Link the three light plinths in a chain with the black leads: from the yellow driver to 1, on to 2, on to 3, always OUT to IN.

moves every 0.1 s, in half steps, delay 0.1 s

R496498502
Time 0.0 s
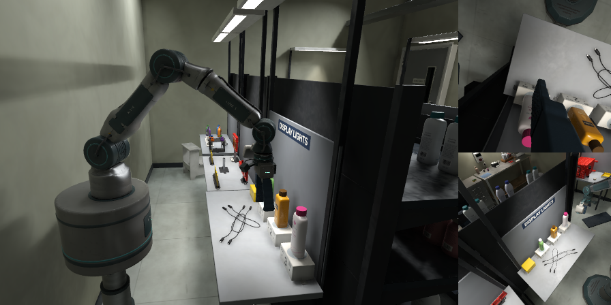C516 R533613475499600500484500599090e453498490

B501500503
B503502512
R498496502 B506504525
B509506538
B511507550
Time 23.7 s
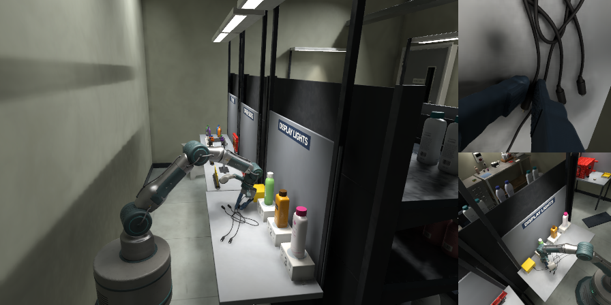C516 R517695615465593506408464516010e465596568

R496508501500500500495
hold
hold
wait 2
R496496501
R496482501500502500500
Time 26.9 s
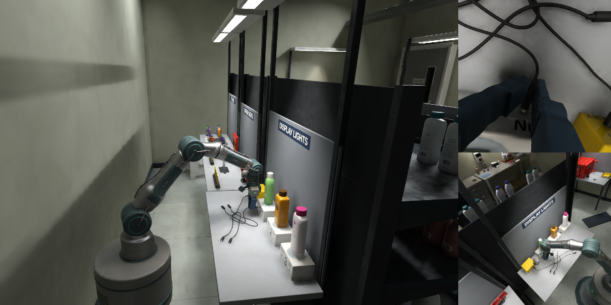C516 R538689608498599512486488598010e460588561

R508498501
hold
hold
R500498500
R498498500500500498510
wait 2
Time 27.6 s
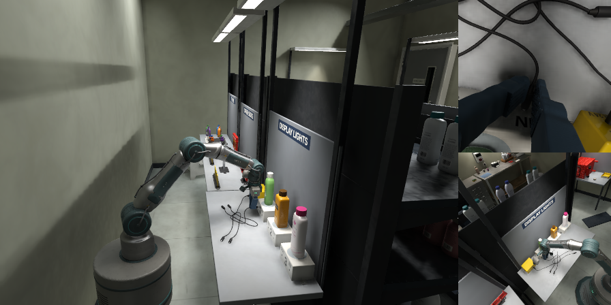C516 R539689608498599512486488598010e461589561

hold
R492498499500498500500
R477506495500488498500
R465514492502480498500
R473510491502484498500
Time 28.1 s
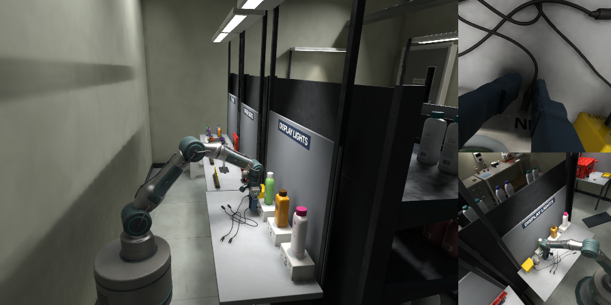C516 R537690607498599512483488598019e460588561

R489502493
hold
hold
R498498500500500500481
hold
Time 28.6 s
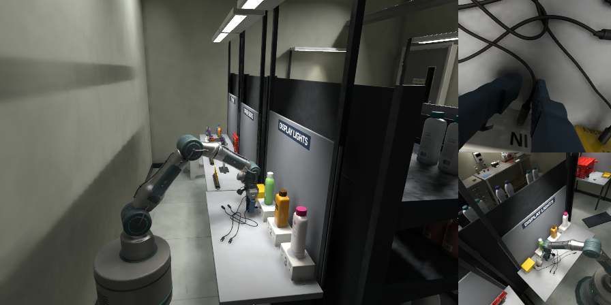C516 R534692606498599512476488596019e458587560

hold
hold
hold
hold
R500496500
R506496501
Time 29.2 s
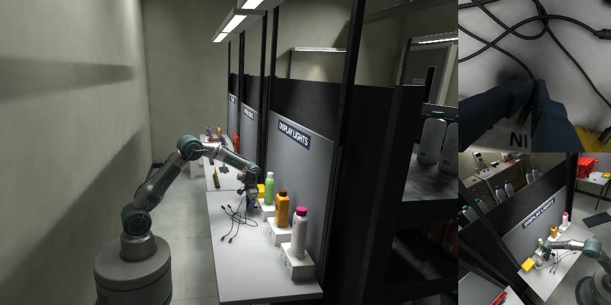C516 R534692606498599513476487596005e458587560

R514494500
R520494501
R518494502
hold
hold
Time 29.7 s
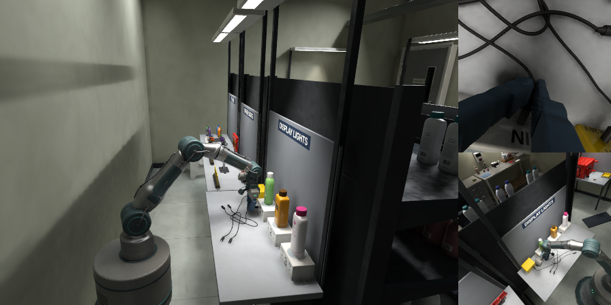C516 R535692607497599512476488596005e460588560

R508492501
R504492499
R498492500
R494492499
R494492499500500498500
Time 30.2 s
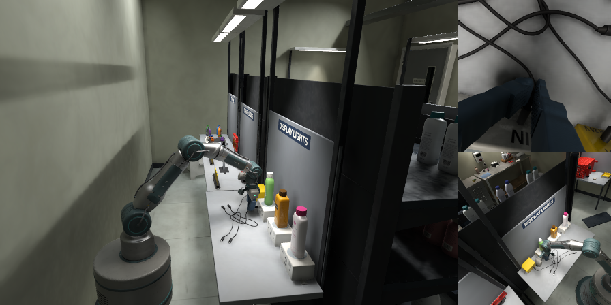C516 R536692607498599512476488596005e459588560

hold
hold
R494496499500500500513
hold
hold
hold
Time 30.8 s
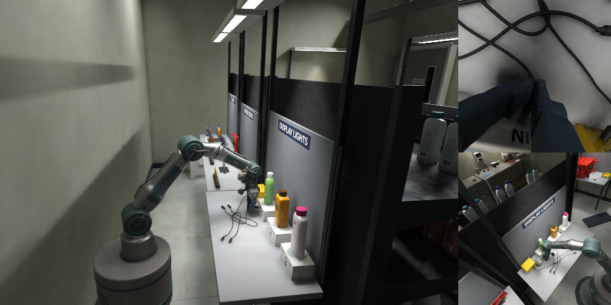C516 R535692606498599512476488596006e459587560

R498494500
R498474500
R496452499500498500500
R488438498502488500500
R482442498504474499500
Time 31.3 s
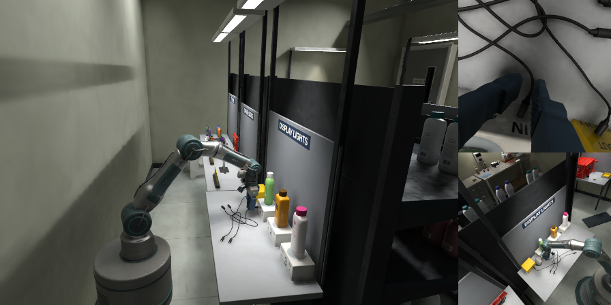C516 R535687606498599512475488596019e457586559

R478462503504456501500
R477484507504444503500
R470496514507438507500
R460496517507436507500
R450492521505436507500
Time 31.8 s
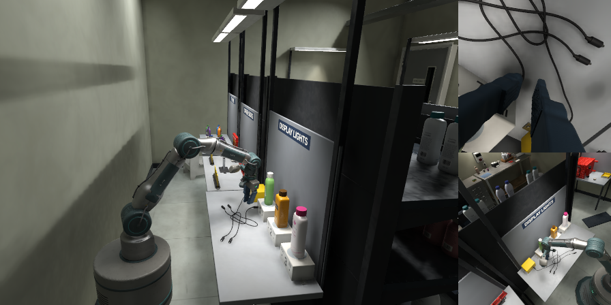C516 R530679608490598515440483578019e455584558

R443490524503438508500
R439490526503438508500
R435490527503438508500
R435490527503438508500
R441490524501436510500
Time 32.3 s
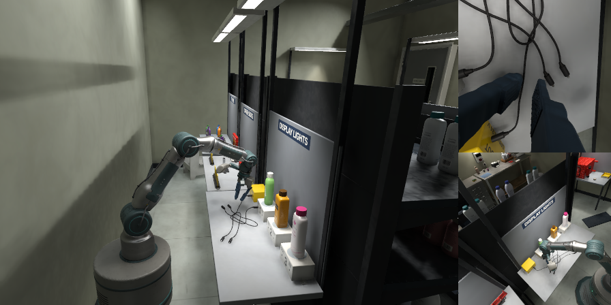C516 R515678614477597509409475532019e452583562

R450492519499436510500
R461494513497438510500
R469494508497438508500
R476498505497440508500
R480508501497454506500
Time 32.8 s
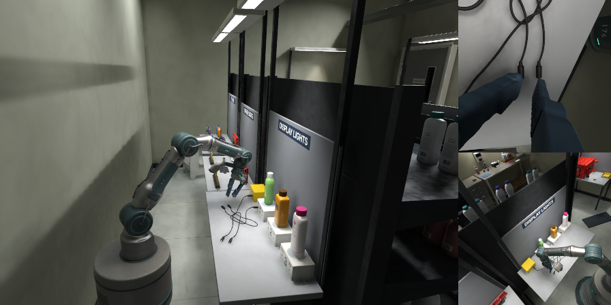C516 R504676618468595493408468478019e451585569

R484518498499468504500
R488514498498484502500
hold
hold
hold
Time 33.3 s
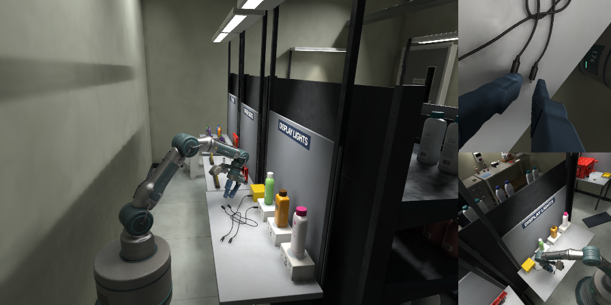C516 R500679618468593483418464456019e451587573

hold
hold
R498496498
R500496498
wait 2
R498498498
hold
R493510491
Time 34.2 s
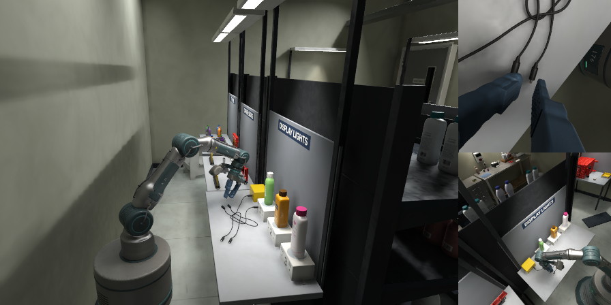C516 R501679618468593483418464456019e451587572

R483532480500498500500
R478548471
R478554469
R481550474
R486542484
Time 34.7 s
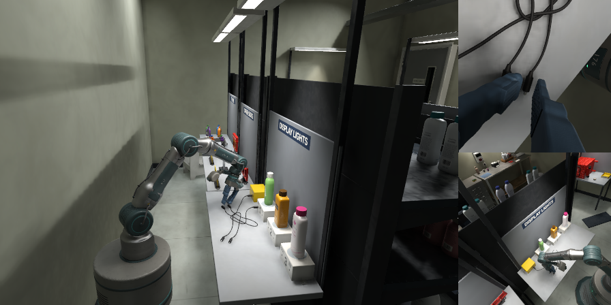C516 R497688613468593483418464455019e450586571

R493530493500498498495
R498520498
R496512499
R496510499500500502500
R494506499500500502493
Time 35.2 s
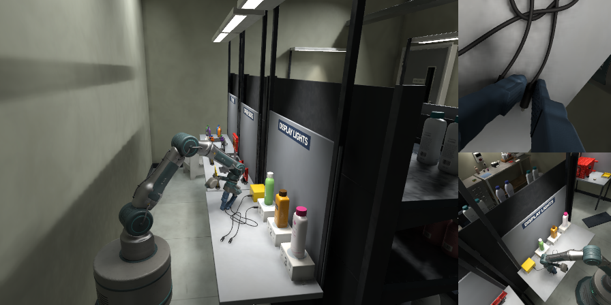C516 R496695611469594483418465455013e451586571

R494506499498500502487
hold
hold
hold
hold
R494496499
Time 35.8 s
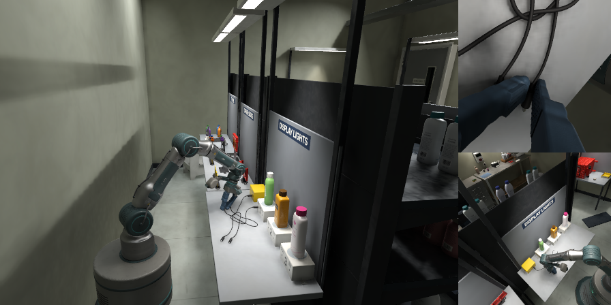C516 R496695611469593483418464455010e451587571

R496482497500502500500
R499460496500510498500
R503448496502520498500
R509454493501540496500
R515470488501556496500
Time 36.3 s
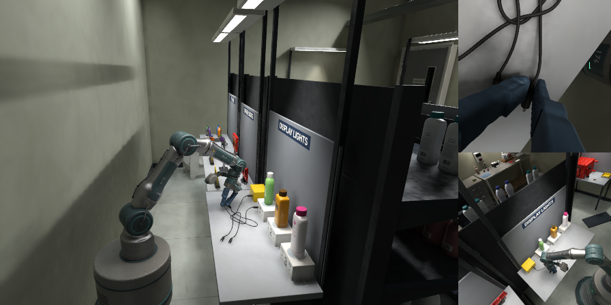C516 R496688610468594486414465463010e449584569

R518478486503562496500
R524484481503564494500
R529488476501564492500
R535494471499564494500
R542498468499562494500
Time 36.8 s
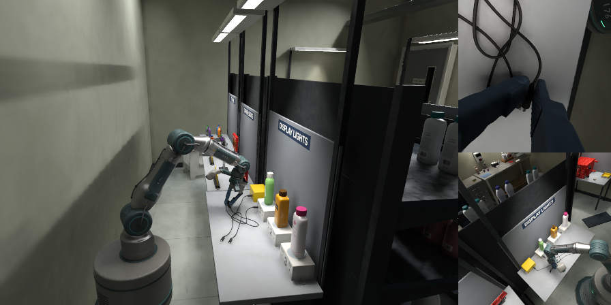C516 R502684606470595504405470511010e448580560

R546504462497562492500
R545506460497564492500
R547504460497564492500
R549504459495564495500
R547504460495564495500
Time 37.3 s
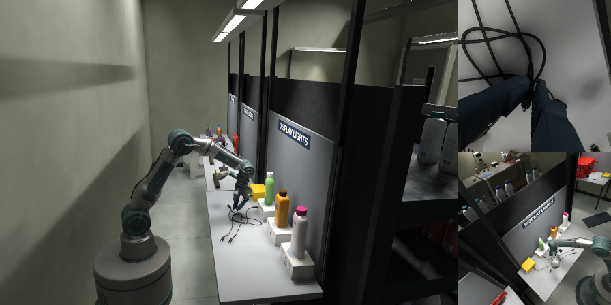C516 R516685596482597517430476567010e449578553

R547506460495564495500
R547508460495562495500
R548514464494558497500
R550516469496550497500
R550510481496532499500
